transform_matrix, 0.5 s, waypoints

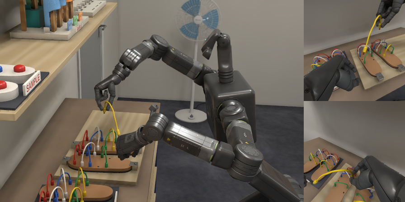R 558 162 254, -1 45 -89, 100 6 2, 1, tips 15 35 124, 16 58 125, 7 45 63, -10 42 56, -22 42 51. L 462 350 150, -7 -47 -88, -99 15 0, 10, tips 15 -29 124, 16 -64 125, 6 -44 74, -10 -40 66, -21 -39 59. Base. Camera 469 1746 911, -6 -93 -37, -100 5 3
right matrix: -0.064 0.998 -0.014 0.558 0.892 0.063 0.447 0.162 0.447 0.016 -0.894 0.254; gripper: 0.001; thumb: 0.015 0.035 0.124; index: 0.016 0.058 0.125; middle: 0.007 0.045 0.063; ring: -0.010 0.042 0.056; little: -0.022 0.042 0.051
left matrix: -0.132 -0.989 -0.069 0.462 -0.872 0.149 -0.467 0.350 0.472 -0.001 -0.882 0.150; gripper: 0.010; thumb: 0.015 -0.029 0.124; index: 0.016 -0.064 0.125; middle: 0.006 -0.044 0.074; ring: -0.010 -0.040 0.066; little: -0.021 -0.039 0.059
base: 0.000 0.000 0.000

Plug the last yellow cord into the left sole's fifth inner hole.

right matrix: -0.056 0.998 -0.036 0.545 0.880 0.067 0.471 0.185 0.472 -0.005 -0.882 0.159; gripper: 0.000; thumb: 0.016 0.044 0.121; index: 0.017 0.050 0.122; ring: -0.011 0.042 0.056; little: -0.021 0.041 0.051
left matrix: -0.133 -0.989 -0.069 0.462 -0.872 0.150 -0.467 0.350 0.472 -0.002 -0.882 0.151; index: 0.015 -0.065 0.125; middle: 0.006 -0.043 0.074; ring: -0.010 -0.041 0.066
